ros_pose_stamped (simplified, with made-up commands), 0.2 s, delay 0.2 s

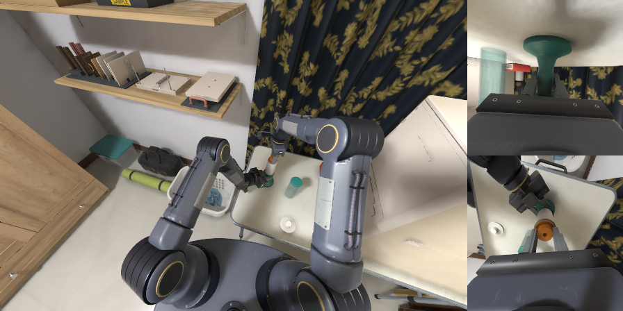R 571 -128 229, 0 0 -100, 99 11 0, 30. L 572 -130 62, 54 -71 -45, 80 60 0, 31. Base. Camera 49 10 843, 64 8 -77, 13 -99 0
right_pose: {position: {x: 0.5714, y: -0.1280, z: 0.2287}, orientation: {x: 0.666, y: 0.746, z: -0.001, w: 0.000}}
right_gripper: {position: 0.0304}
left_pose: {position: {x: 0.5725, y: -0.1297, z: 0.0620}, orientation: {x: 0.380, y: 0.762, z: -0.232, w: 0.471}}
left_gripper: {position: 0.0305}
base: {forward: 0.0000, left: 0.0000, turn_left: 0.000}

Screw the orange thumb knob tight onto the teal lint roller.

right_pose: {position: {x: 0.5721, y: -0.1281, z: 0.2269}, orientation: {x: 0.921, y: 0.391, z: 0.000, w: 0.001}}
right_gripper: {position: 0.0000}
left_pose: {position: {x: 0.5723, y: -0.1303, z: 0.0591}, orientation: {x: 0.381, y: 0.762, z: -0.232, w: 0.469}}
left_gripper: {position: 0.0000}
base: {forward: -0.0001, left: 0.0001, turn_left: 0.000}
